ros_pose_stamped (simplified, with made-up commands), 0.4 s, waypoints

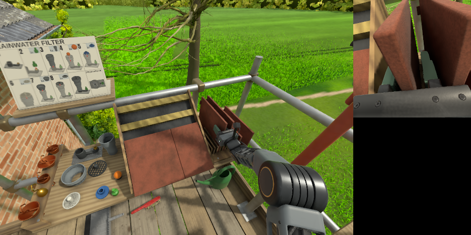R 518 514 172, 33 94 -1, 94 -33 0, 30. Base. Head 52 42. Camera -8 231 737, 47 58 -66, 78 -62 0
pose: {position: {x: 0.5185, y: 0.5141, z: 0.1716}, orientation: {x: -0.581, y: -0.411, z: -0.573, w: 0.406}}
gripper: {position: 0.0300}
base: {forward: 0.0000, left: 0.0000, turn_left: 0.000}
head: {pan: 0.899, tilt: 0.728}

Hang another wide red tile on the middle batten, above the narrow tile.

pose: {position: {x: 0.5199, y: 0.5172, z: 0.1706}, orientation: {x: -0.582, y: -0.414, z: -0.568, w: 0.409}}
gripper: {position: 0.0000}
